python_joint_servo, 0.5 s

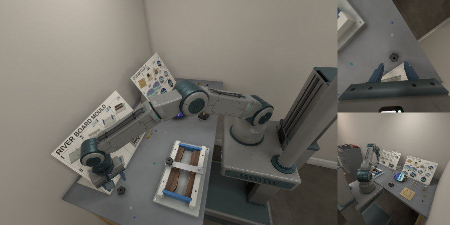R joints -37 55 1 55 -1 70 74, 590 416 91, 0 0 -100, 58 82 0, 56. Torso joints 523. Base. Camera 249 604 704, 27 -70 -66, -96 -28 -9
arm.servo_j([-0.654, 0.958, 0.025, 0.967, -0.024, 1.219, 1.291])
arm.gripper.move(0.056)
torso.move(0.523)
base.move(0.000, 0.000, 0.000)

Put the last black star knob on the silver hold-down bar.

arm.servo_j([-0.651, 0.969, 0.030, 0.989, -0.023, 1.178, 1.273])
